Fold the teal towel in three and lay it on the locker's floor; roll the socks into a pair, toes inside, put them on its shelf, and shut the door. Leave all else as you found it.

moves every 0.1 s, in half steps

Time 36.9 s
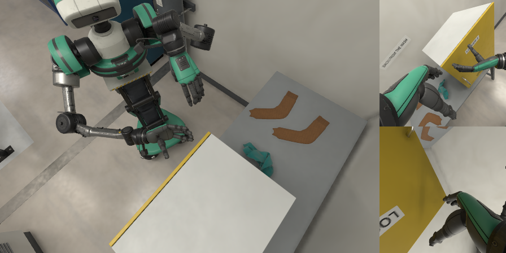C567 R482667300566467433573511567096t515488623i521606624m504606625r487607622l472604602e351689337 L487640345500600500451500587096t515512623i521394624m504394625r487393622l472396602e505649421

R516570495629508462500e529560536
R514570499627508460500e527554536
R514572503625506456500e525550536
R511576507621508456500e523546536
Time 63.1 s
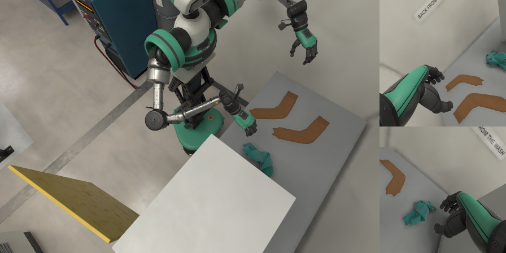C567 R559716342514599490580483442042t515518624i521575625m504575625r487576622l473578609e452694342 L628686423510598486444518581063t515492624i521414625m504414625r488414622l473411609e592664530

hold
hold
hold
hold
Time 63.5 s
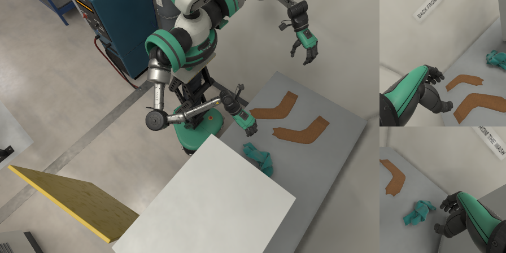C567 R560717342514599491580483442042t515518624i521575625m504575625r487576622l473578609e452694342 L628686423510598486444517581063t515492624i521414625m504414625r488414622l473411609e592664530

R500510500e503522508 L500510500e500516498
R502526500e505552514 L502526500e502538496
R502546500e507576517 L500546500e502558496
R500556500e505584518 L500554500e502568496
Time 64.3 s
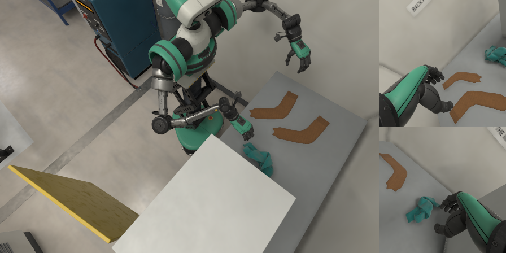C567 R560733342514599491580483442042t515518624i521575625m504575625r487576622l473578609e454718348 L628703423510598486444518581063t515492624i521414625m504414625r488414622l473411609e592683529

Re513556511 L500516502e505548492
L500502500
hold
hold
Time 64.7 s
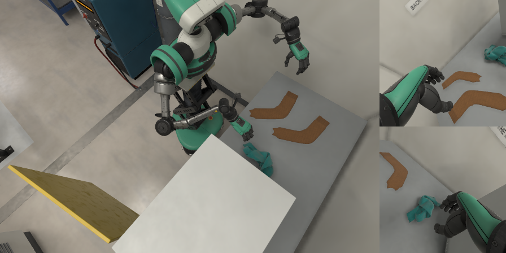C567 R560735342514599491580483442042t515518624i521575625m504575625r487576622l473578609e456726349 L628705423510598486444518581063t515492624i521414625m504414625r488414622l473411609e593689528

hold
hold
L500504500
L502510496498496502500
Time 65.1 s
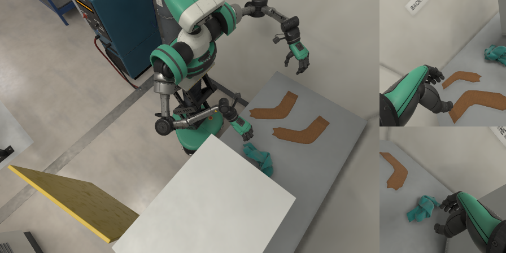C567 R560735342514599491580483442042t515518624i521575625m504575625r487576622l473578609e456725349 L628705423510598486444518581063t515492624i521414625m504414625r488414622l473411609e593689528

L501520490496490504500
L499530484493482507500
L496540478489476507500e499530490
L494550472483472509500e497540488
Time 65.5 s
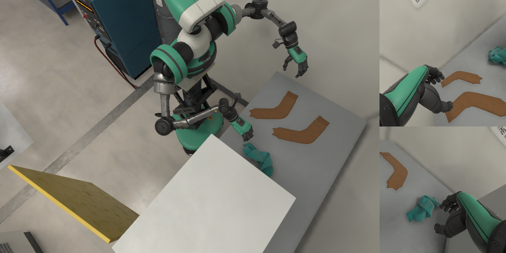C567 R560735342514599491580483442042t515518624i521575625m504575625r487576622l473578609e456725349 L628710420508598482435519573063t515492624i521414625m504414625r488414622l473411609e593692527

L491558469479468512500e495544488
L487560465475464512500e493548487
R500500500 L481558463469462513500e487554487
L475556464461462515500
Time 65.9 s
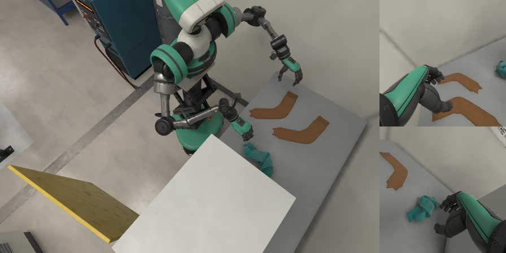C567 R560735342514599491580483442042t515518624i521575625m504575625r487576622l473578609e456725349 L626722412506594467417523551063t515492624i521414625m504414625r488414622l473411609e592702524

L469552464455462518500
L463544467453464520500e469560494
L460534471449466520500e466558497
L458526477447466520500e462554499
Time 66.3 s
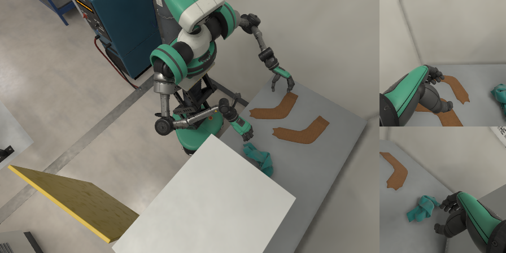C567 R560735342514599491580483442042t515518624i521575625m504575625r487576622l473578609e456725349 L620729405506582443406524525063t515492624i521414625m504414625r488414622l473411609e586714523

L459518483447470520500e458554501
L461506489449474520500e456546502
L461502493453478518500e456542504
L466496499457480517500e460534503
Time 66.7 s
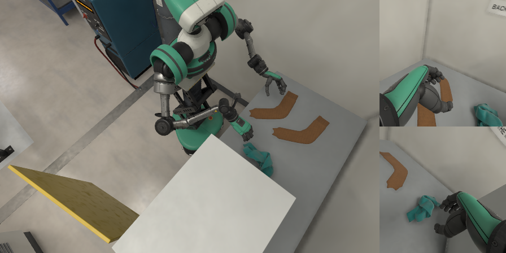C567 R560735342514599491580483442042t515518624i521575625m504575625r487576622l473578609e456725349 L611731401510555417401512496063t515492624i521414625m504414625r488414622l473411609e577724524

L472496500463484515500e464528505
L478496502469488511500e470520504
L484496501479492508500e478514504
L490498503488496505500e486508503
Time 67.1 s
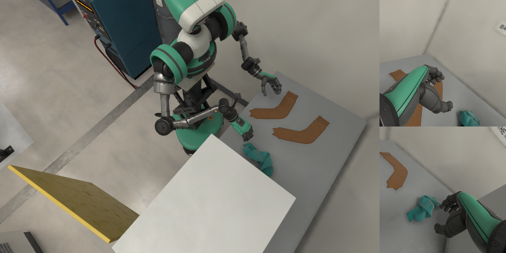C567 R560735342514599491580483442042t515518624i521575625m504575625r487576622l473578609e456725349 L606730401515536408401502485063t515492624i521414625m504414625r488414622l473411609e571728525

L496498500494498502500e494504500
hold
L500500500
hold
R500500500i500501500m500501500 Lt500497500i500502500m500502500r500502500l500502500
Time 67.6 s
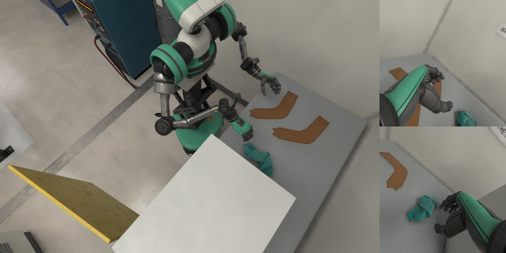C567 R560735342514599491580483442042t515518624i521575625m504575625r487576622l473578609e456725349 L606729401515534407401500484063t515492624i521414625m504414625r488414622l473411609e570729525

R506510502498504502500 Lt500495500i500505500m500505500r500505500l500505500
R514524501498508502500t500499500i500501500r500501500l500501500 Lt500495500i500507500m500505500r500505500l499507500
R528548502496516506500 Lt500495500m500505500r500505500l499504500
R540568503495526508500i500501500m500501500 Lt500494500i500505500m500505500r500507500l500504500
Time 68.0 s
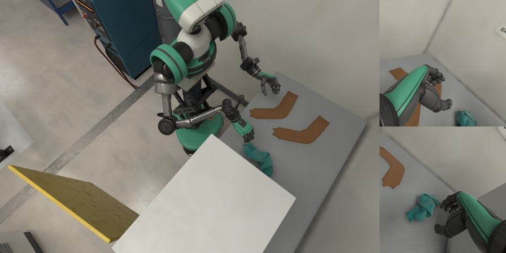C567 R563742342510599488575485436043t515518624i521576625m504576625r487577622l473579609e459727351 L605729401515534407401500484050t515486624i521421625m504420625r488420622l472418609e570729525

R551582506493532511500t500499500 Lt500491500i500505500m500505500r500505500l500505500
R557590505493534511500t500499500i500501500m500501500r500501500l500501500 Lt500496500i500505500m500505500r500505500
R559592505493534511500t500499500 Lt500497500i500505500m500505500r500504500l500504500
R557594505493534511500t500499500i500501500 Lt500498500i500502500m500501500l500503500
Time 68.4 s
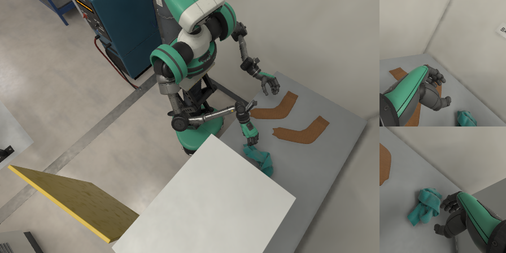C567 R574760342498599483559487420045t515517624i521577625m504577625r487578622l473580609e475733359 L606729401515534407401500484038t515480624i521427625m504427625r488427622l472424609e570729525

R554592504491534511500 Lt501483497i500508499m500504499r500502500
R552592504491532511500 Lt500498500i500501500m500501500
R544584502493528509500 Lt501489498i500507499m500505499l500501500
R534578503495520506500 Lt499507501i500497500m500500501
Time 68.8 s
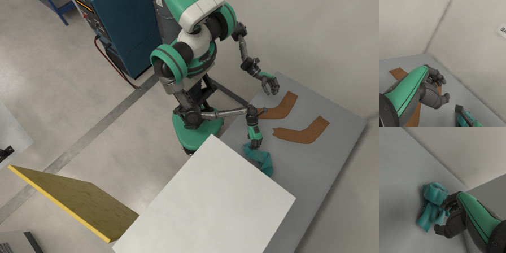C567 R584778343487597480542487410046t515516624i521578625m504577625r487578622l473580609e492734369 L606730401515534407401500484024t516470623i521433625m504430625r488428622l472426609e570729525

R520568500496512502500
R508562501498506500500
R502554500 Lm500499500
R500548500
